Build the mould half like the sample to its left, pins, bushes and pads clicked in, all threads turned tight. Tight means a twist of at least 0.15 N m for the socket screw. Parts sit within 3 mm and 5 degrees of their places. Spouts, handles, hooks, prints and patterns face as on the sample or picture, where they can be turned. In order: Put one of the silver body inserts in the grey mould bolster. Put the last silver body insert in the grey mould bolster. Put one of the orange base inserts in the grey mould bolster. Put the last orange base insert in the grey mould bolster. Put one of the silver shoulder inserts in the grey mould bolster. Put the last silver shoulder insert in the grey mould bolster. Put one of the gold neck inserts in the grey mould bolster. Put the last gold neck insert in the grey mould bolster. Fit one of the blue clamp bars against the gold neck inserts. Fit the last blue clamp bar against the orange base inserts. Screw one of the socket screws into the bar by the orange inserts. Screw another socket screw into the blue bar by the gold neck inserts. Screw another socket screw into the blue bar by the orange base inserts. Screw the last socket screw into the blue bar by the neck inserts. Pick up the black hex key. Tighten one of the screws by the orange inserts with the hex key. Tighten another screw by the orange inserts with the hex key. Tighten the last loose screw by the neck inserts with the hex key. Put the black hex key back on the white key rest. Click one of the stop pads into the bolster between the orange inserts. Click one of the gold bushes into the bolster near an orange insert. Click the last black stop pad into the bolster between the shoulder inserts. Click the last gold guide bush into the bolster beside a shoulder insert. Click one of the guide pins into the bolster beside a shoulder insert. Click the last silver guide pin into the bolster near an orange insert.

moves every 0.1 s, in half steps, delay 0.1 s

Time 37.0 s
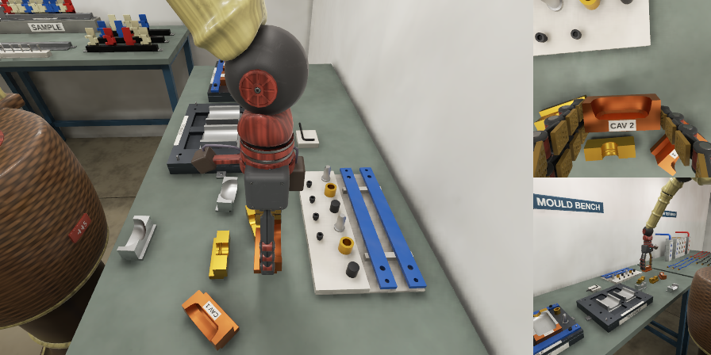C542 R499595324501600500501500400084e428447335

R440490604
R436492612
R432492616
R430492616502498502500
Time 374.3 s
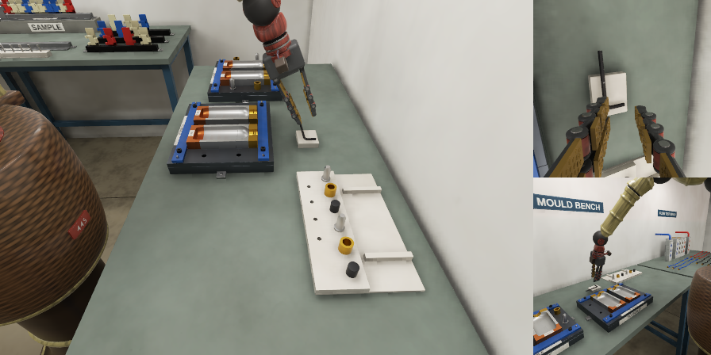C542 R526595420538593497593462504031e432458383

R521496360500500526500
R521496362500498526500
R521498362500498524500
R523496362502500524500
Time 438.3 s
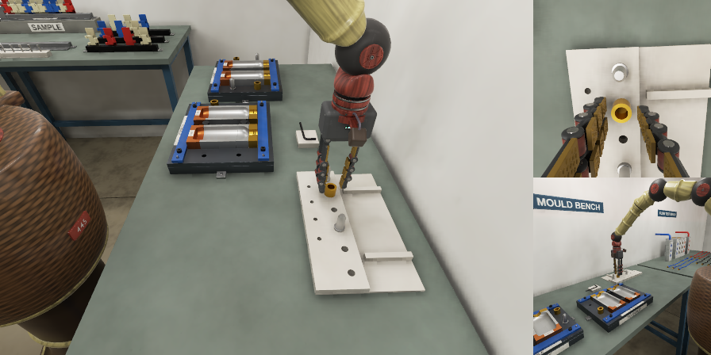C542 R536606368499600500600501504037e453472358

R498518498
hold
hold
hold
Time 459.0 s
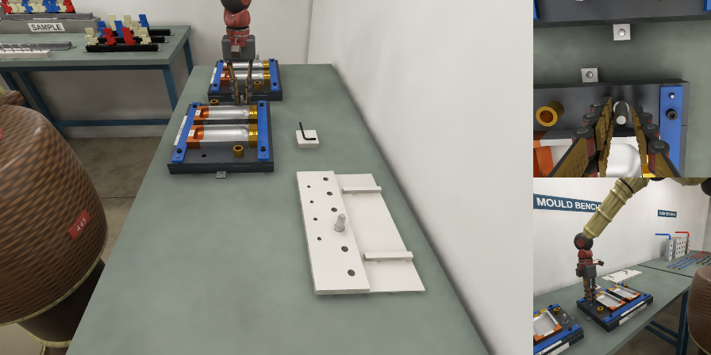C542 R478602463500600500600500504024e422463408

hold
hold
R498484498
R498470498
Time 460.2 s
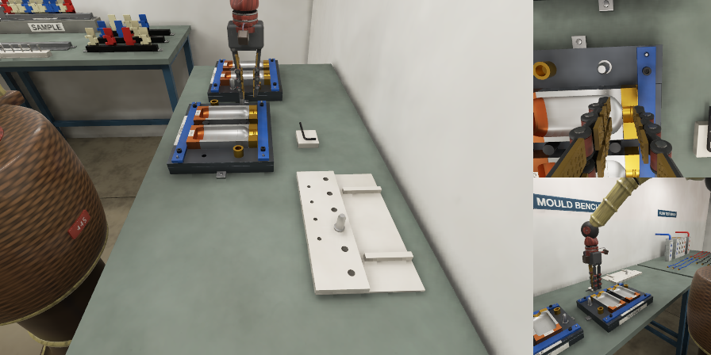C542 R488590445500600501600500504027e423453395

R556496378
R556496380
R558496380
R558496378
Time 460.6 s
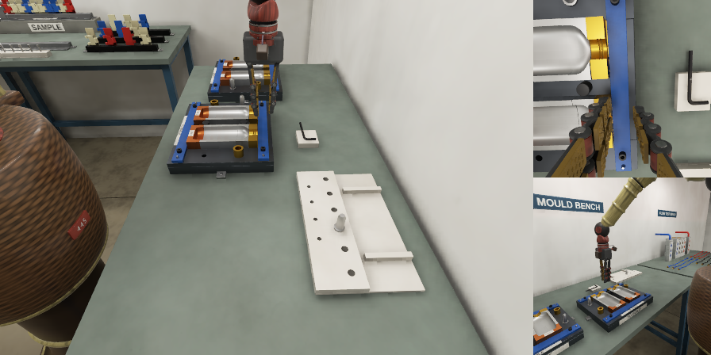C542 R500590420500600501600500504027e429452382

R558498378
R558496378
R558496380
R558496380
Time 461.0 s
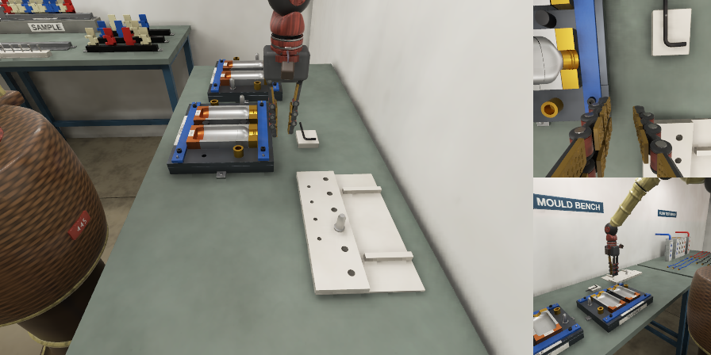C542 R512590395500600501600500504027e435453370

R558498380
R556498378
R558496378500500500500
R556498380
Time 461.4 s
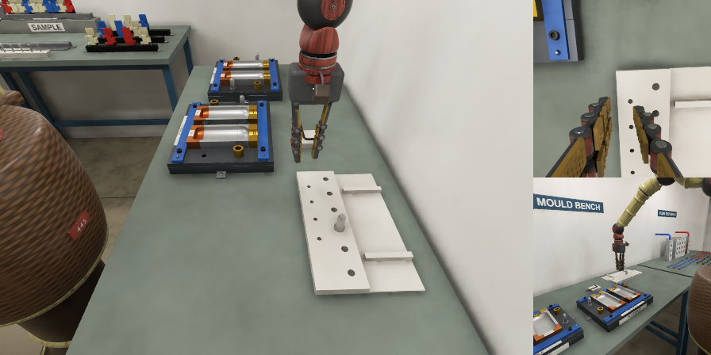C542 R524591370499600501600501504027e441457358

R556498384
R552502392
R542512410
R530524434
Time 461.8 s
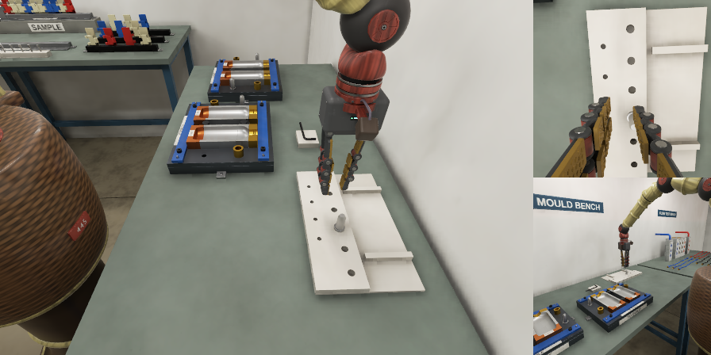C542 R535592348499600501600501504027e448463347

R514526462
R506520484
R500508496
hold
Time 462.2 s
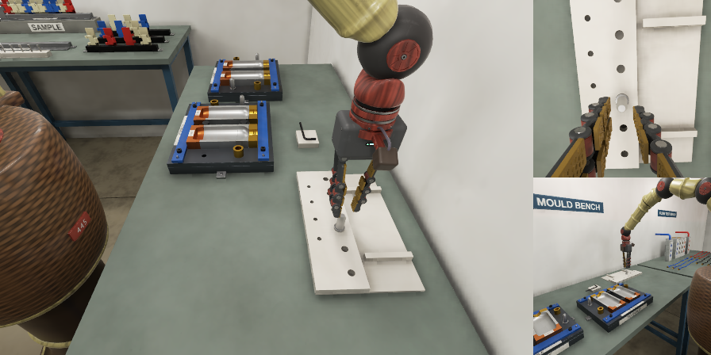C542 R537597343499600501600501505027e450467344

hold
R498500498
R498504498
R498516498
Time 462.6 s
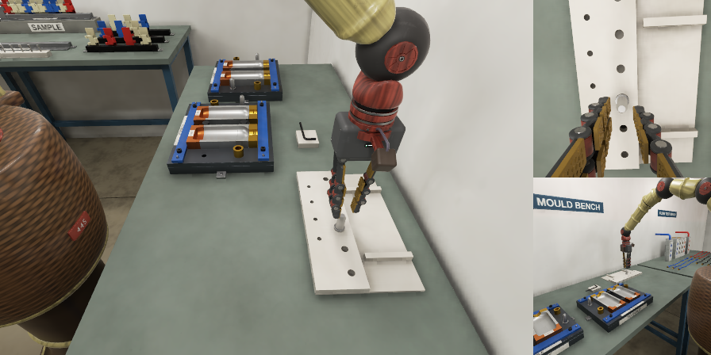C542 R537597343499600500600501504027e451468344

R498528498
R496538498
R498538498
R498528500
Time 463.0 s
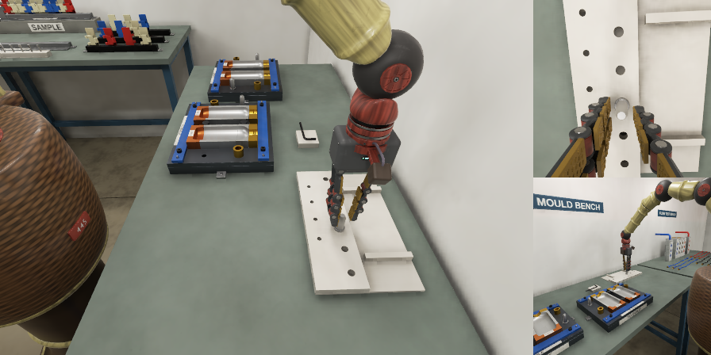C542 R537605343499600500600501504027e453472344

R498516500
R498504498
hold
hold
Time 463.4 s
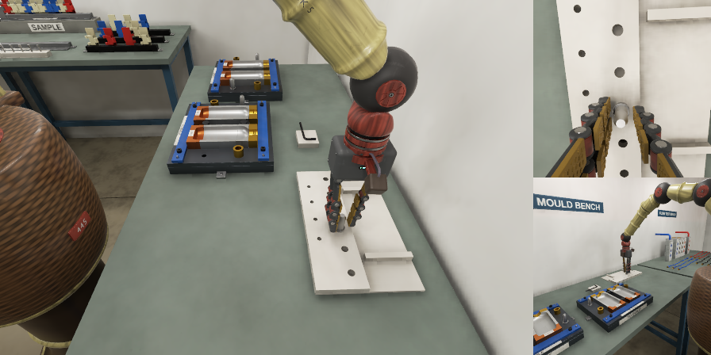C542 R537608343499600500600501504027e454473344

R498496498500500500473
hold
hold
hold
hold
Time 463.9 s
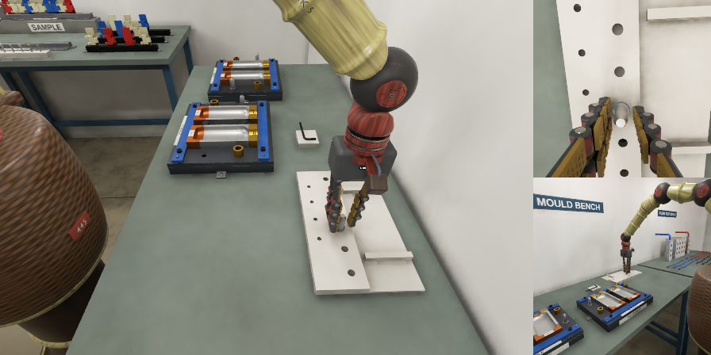C542 R537608343499600500600501504022e454474344

hold
hold
hold
hold
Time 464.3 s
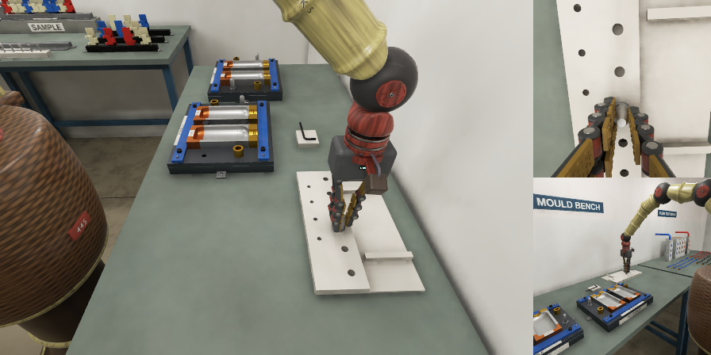C542 R537608343499600500600501504014e454474344

hold
R496490500
R496484500
R498472498
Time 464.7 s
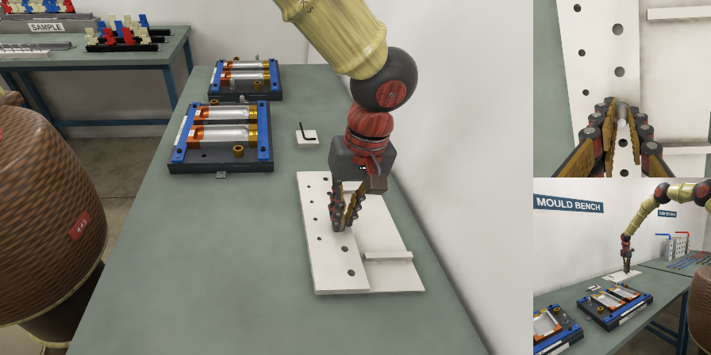C542 R537607343499600500600501504014e454473344

R498460498
R498444498
R496434500
R490430504
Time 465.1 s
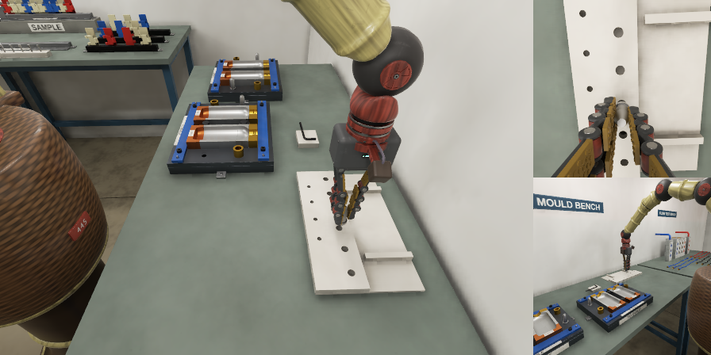C542 R537599343500600500600500504014e450467344

R478436512
R456454526
R432474542
R408490558
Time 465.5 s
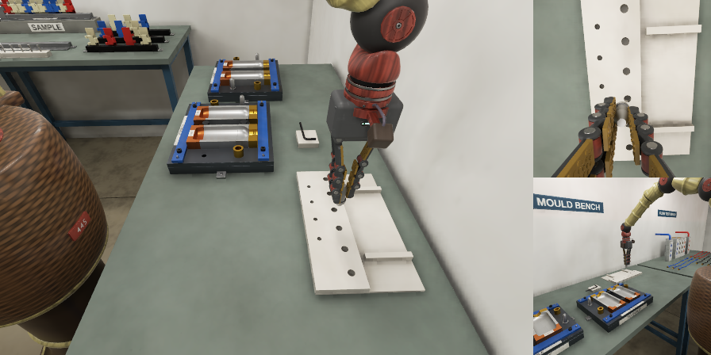C542 R531588347500600500600500504014e443457347

R394492570
R386496574
R384496574
R386496574
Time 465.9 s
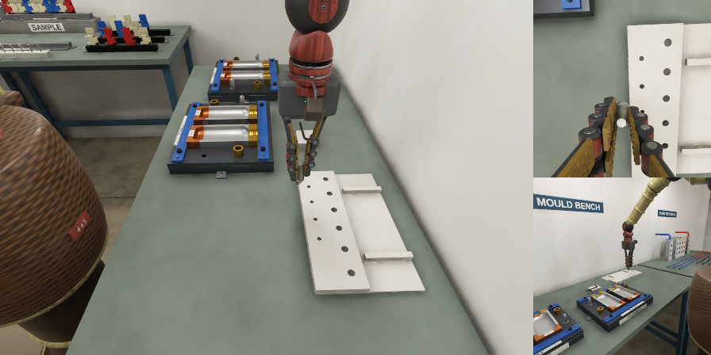C542 R510587362500600500600500505014e430446355

R386496574
R386496574
R386496574
R386494576
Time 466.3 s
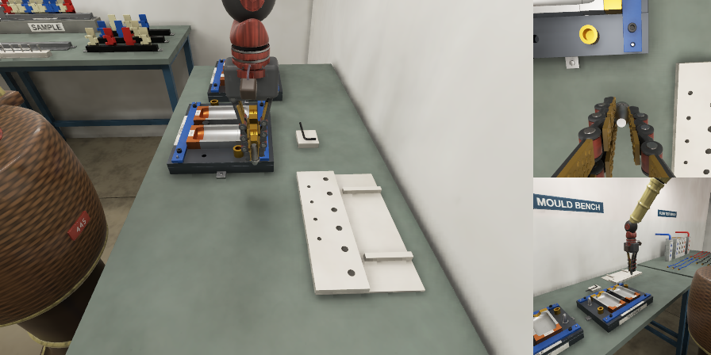C542 R487587378500600500600500504014e417439362

R388496574
R398496566
R412500556
R438510540
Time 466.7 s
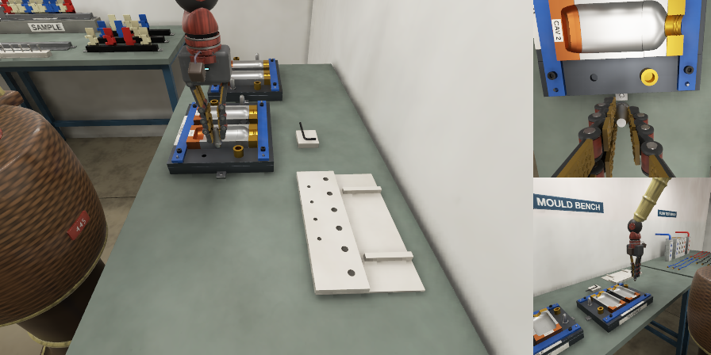C542 R466587392500600500600500504014e406434368

R462522524
R482536510
R494542502
R498534500
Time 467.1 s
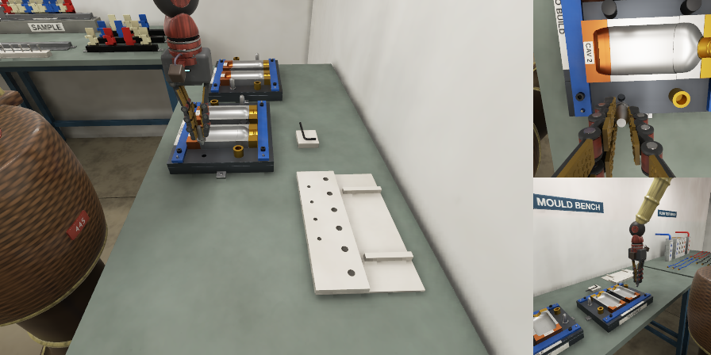C542 R459593397499600500600501504014e408437371

R498520500500500498500
R496508498
hold
hold
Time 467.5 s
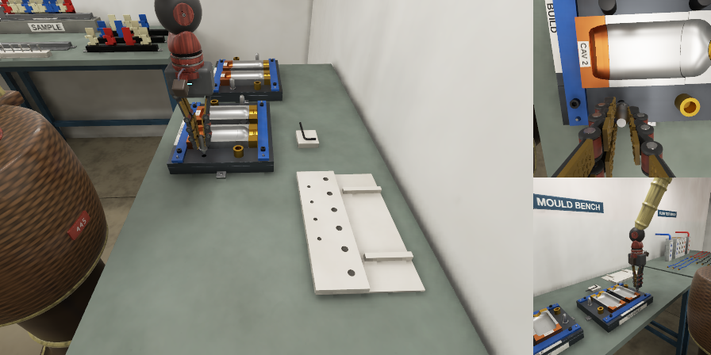C542 R459598397500600500600500504014e410439372

hold
hold
hold
R500496498
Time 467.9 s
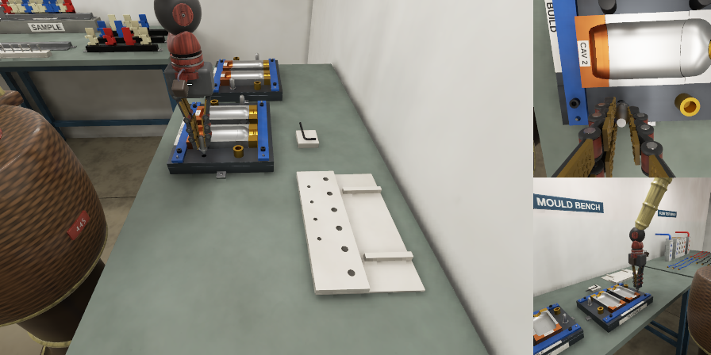C542 R459598397500600500600500504014e410439372

hold
hold
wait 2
R496498498
R496500498
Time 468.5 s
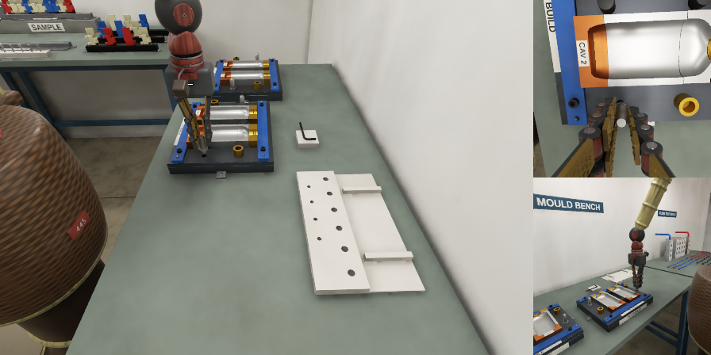C542 R459598397500600500600500504014e410439372

R496504498
R496508498
R498512498
R498512498
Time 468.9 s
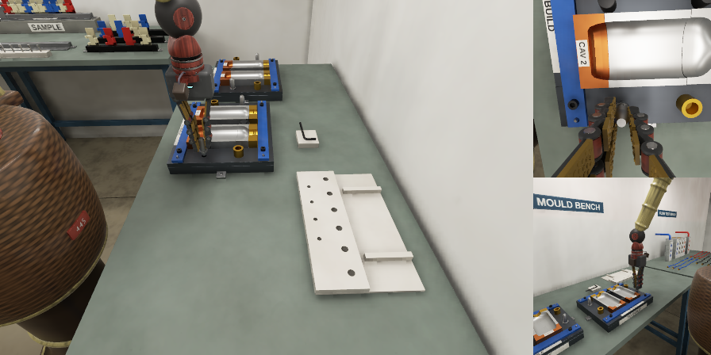C542 R459600397500600500600500504014e411440373

R498508498
hold
R498502498
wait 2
R498504498
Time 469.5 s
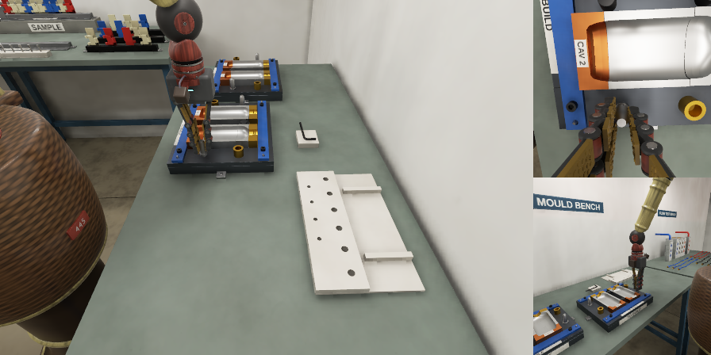C542 R459601397499600500600501504014e412441373

R500506498
R500510498
R498514498
R498518498
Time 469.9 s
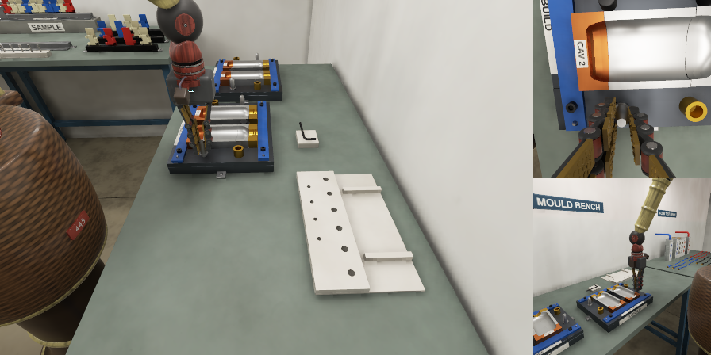C542 R459602397499600500600501505014e413442374

R498522498
R500520498
R500518498
hold
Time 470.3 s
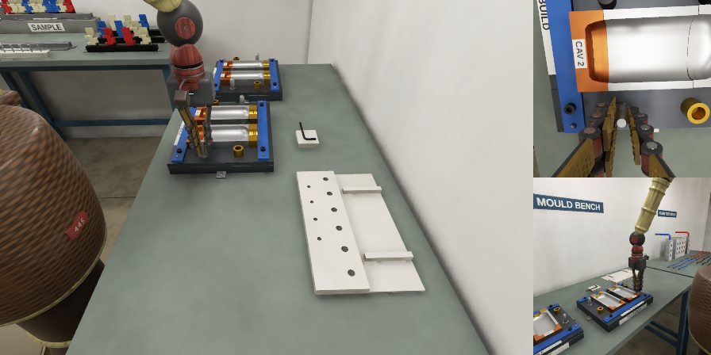C542 R459603397499600500600501504014e414443374

hold
hold
R498514498
R498510498
R500504498
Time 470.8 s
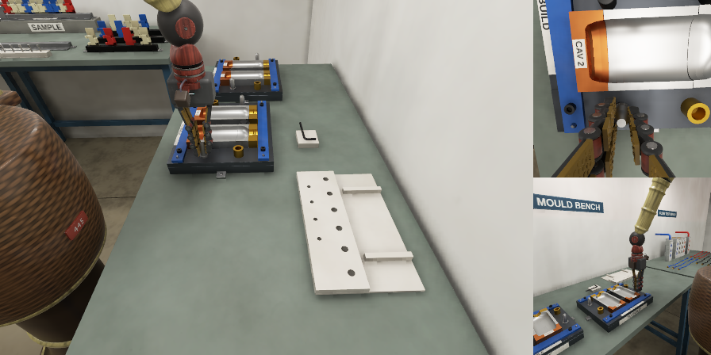C542 R459603397499600500600501504014e414443374

R500498498
R500494498
R500492498
hold
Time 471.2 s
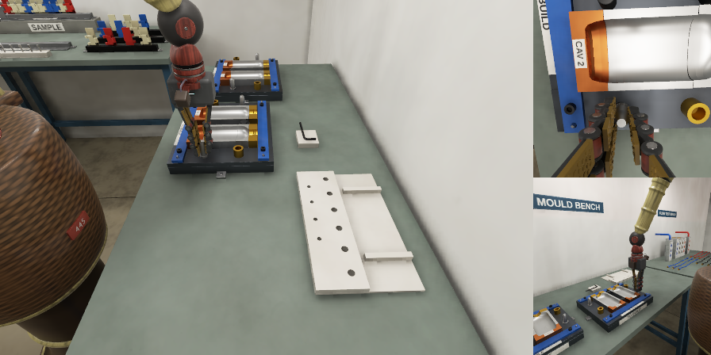C542 R459603397499600500600501504014e413442374

hold
hold
R500492498500500498510
hold
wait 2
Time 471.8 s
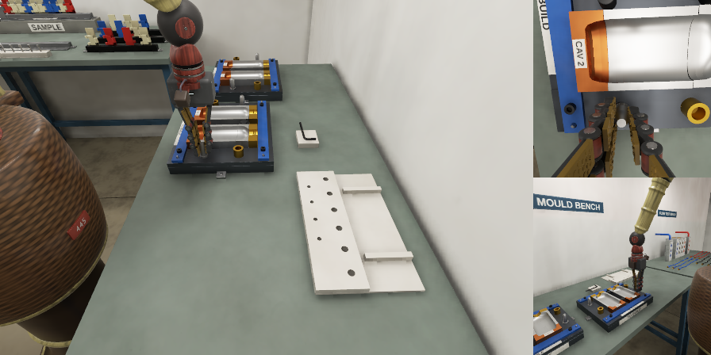C542 R459603397500600500600500504017e413442374

hold
hold
hold
hold
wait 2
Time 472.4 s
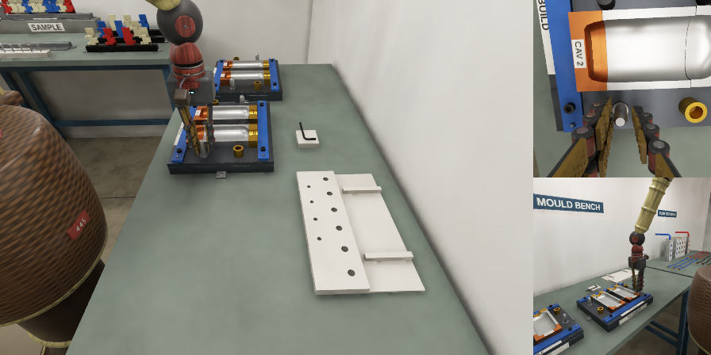C542 R459602397500600500600500505024e413442374

R496498498
R494498498
hold
hold
hold
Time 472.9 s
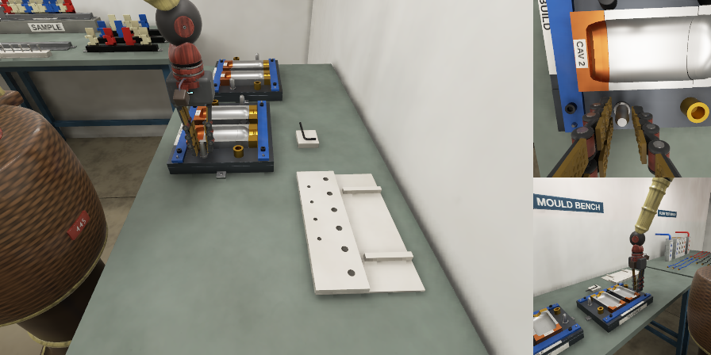C542 R458603397500600500600500505024e412442374

R498488498
R498478498
R498460498
R498448498
R496442498
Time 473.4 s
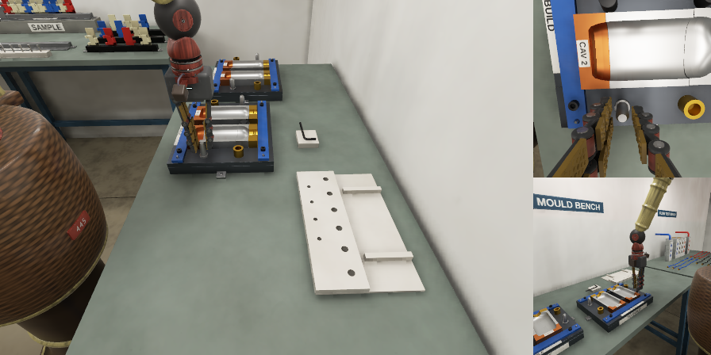C542 R458598397500600500600500505024e408438372

R492448500500500500540
R478454506500500502540
R466456512500500502540
R450450518500500500540
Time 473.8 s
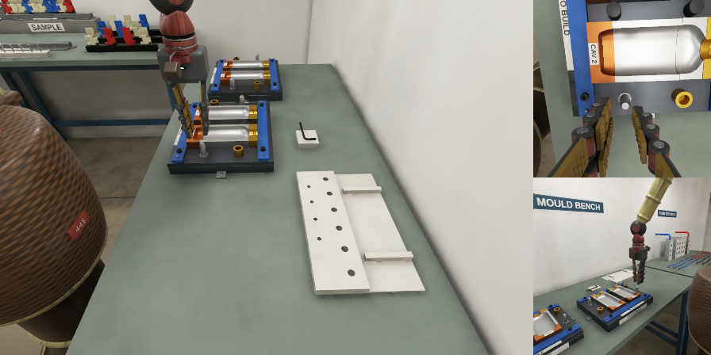C542 R456587398500600500600500504026e401432369

R438440522500500500540
R430434524500500500540
R428432524500500500540
R428432526500500502540
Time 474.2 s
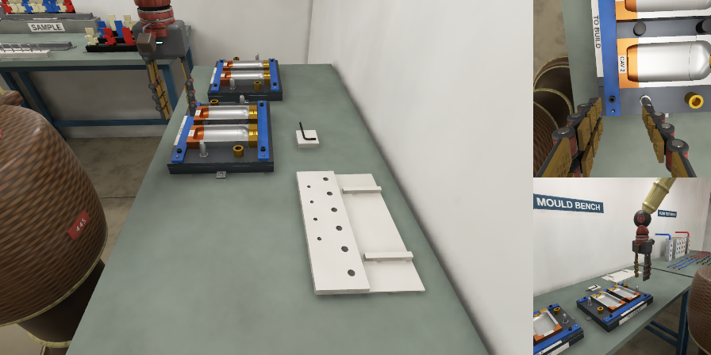C542 R443576403501600500600499504058e386425365

R430432526500500502540
R430432526500500502540
R430434524502500502540
R436438522502500502540
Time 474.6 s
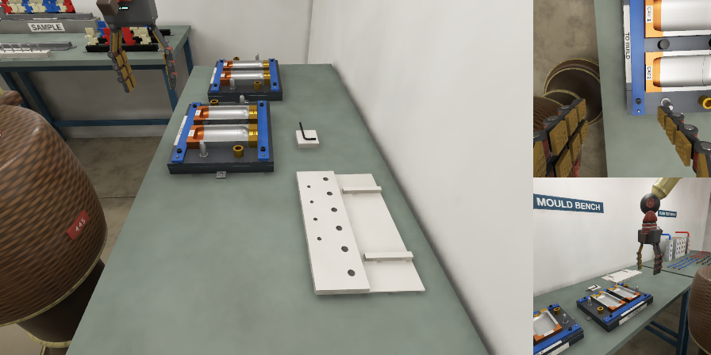C542 R431564408501600500600499504090e374420360

R446448518500500502534
R462462514
R476478508
R488490504
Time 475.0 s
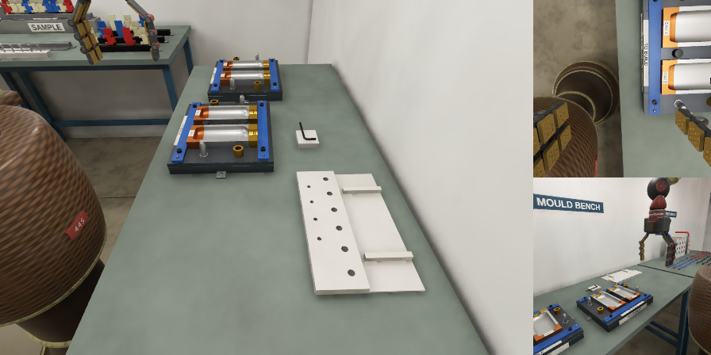C542 R420553413501600500600499504129e364417353

R496494500
hold
hold
hold
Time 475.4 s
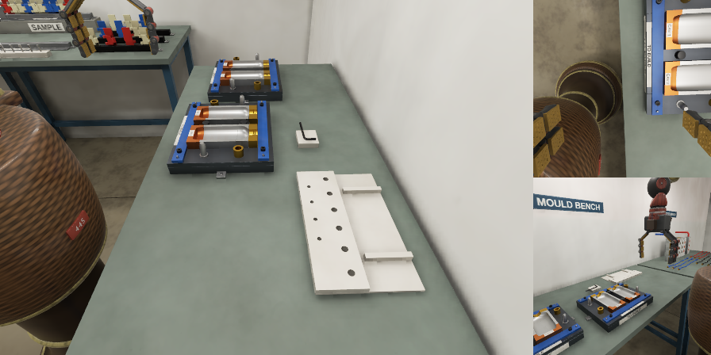C542 R419553413500600500600500504132e364417353

hold
hold
hold
hold
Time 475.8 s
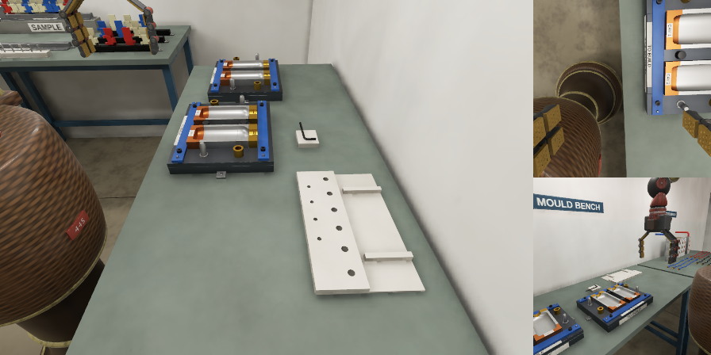C542 R419553413500600500600500504132e364417353

hold
hold
hold
hold
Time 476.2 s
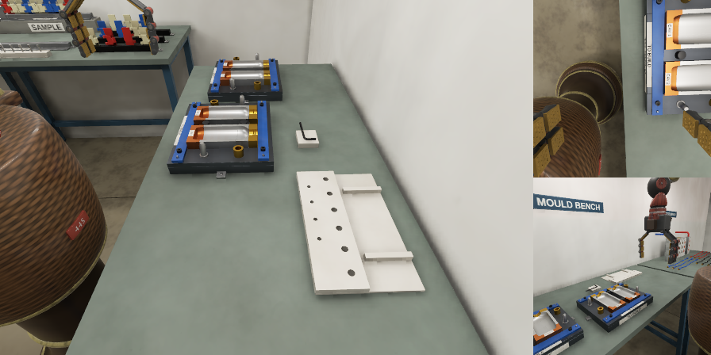C542 R419553413500600500600500504132e364417353

done
